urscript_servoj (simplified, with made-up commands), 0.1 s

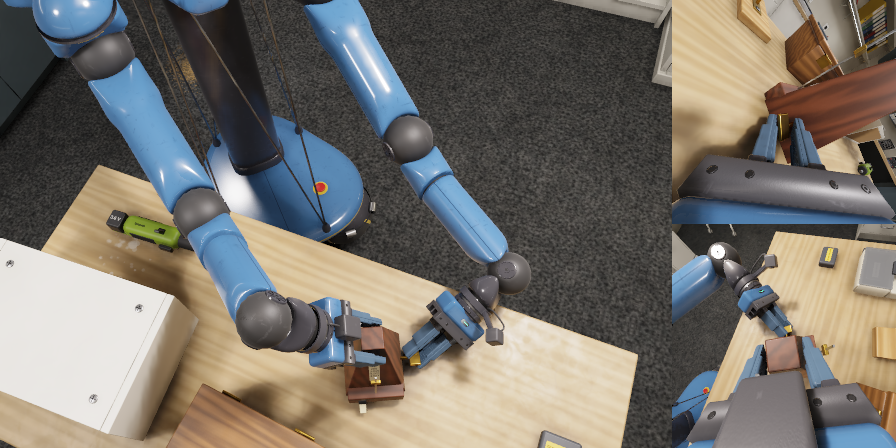R joints -10 68 57 35 -100 -46, 748 32 175, 21 61 -76, 94 -33 0, 51. L joints 8 58 34 70 -86 136, 770 107 35, 22 -91 -34, -66 -40 63, 22. Torso joints 391. Camera 943 -50 1062, -42 11 -90, 39 92 -7
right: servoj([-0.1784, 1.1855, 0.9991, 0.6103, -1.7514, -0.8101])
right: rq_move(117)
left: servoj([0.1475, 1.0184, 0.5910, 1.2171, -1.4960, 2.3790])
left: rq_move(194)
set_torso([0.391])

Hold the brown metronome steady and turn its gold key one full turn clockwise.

right: servoj([-0.1807, 1.1815, 0.9946, 0.6088, -1.7462, -0.8158])
right: rq_move(174)
left: servoj([0.1473, 1.0181, 0.5939, 1.2181, -1.4968, 1.9227])
left: rq_move(206)
